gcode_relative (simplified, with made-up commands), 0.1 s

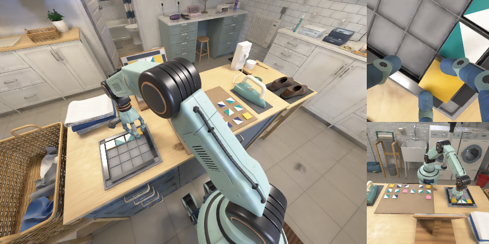R 469 223 51, -26 0 -97, 97 -1 -26, 48, tips 0 -41 146, 24 10 149, -25 11 150. Base. Camera 41 175 601, 53 -29 -79, -48 -88 0

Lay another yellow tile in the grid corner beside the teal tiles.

G91 G1 X-0.1 Y0.0 Z-3.7 A0.0 B0.0 C0.0 S32.8
